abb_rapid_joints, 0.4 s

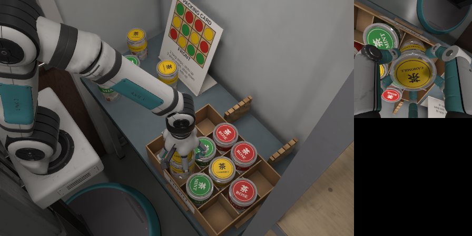R joints 32 9 133 1 38 -95, 380 -199 224, 1 0 -100, 46 89 1, 82, tips 0 -48 146, 46 -15 147, 29 40 146, -28 40 146, -46 -15 146. Torso joints 799. Base. Camera 121 -552 1155, 30 43 -85, 80 -60 -2
MoveAbsJ [32.2,9.0,132.7,0.7,37.9,-95.3], vmax, fine, tool0;
g_MoveTo 81.8;
Set_thumb [0.0,-48.4,146.4];
Set_index [46.4,-15.5,146.5];
Set_middle [29.2,39.7,146.5];
Set_ring [-28.5,39.9,146.1];
Set_little [-46.1,-15.3,146.2];
Set_torso [799.0];
Set_base [0.0,0.0,0.0];

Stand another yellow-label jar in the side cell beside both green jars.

MoveAbsJ [32.1,18.8,133.4,0.9,27.2,-95.5], vmax, fine, tool0;
g_MoveTo 66.9;
Set_thumb [0.0,-36.7,143.8];
Set_index [30.5,-9.7,142.9];
Set_middle [19.3,26.1,142.9];
Set_ring [-19.0,27.8,142.4];
Set_little [-31.2,-11.0,143.2];
Set_base [-0.2,0.1,0.0];
